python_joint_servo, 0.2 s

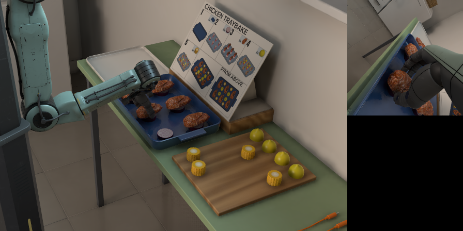R joints 28 -8 115 39 -92 -98, 457 -55 893, 32 -12 -94, 35 94 0, 52, tips 20 20 149, 31 91 150, 9 91 150, -13 52 68. Torso joints 745. Base. Camera -662 -1079 1900, 64 52 -56, 64 -77 2
arm.servo_j([0.493, -0.148, 2.016, 0.686, -1.608, -1.705])
arm.gripper.move(0.052)
arm.move_thumb(0.020, 0.020, 0.149)
arm.move_index(0.031, 0.091, 0.150)
arm.move_middle(0.009, 0.091, 0.150)
arm.move_ring(-0.013, 0.052, 0.068)
torso.move(0.745)
base.move(0.000, 0.000, 0.000)

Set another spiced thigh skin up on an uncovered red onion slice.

arm.gripper.move(0.053)
arm.move_thumb(0.019, 0.020, 0.148)
arm.move_index(0.031, 0.092, 0.150)
arm.move_middle(0.009, 0.092, 0.150)
base.move(0.000, 0.000, -0.001)
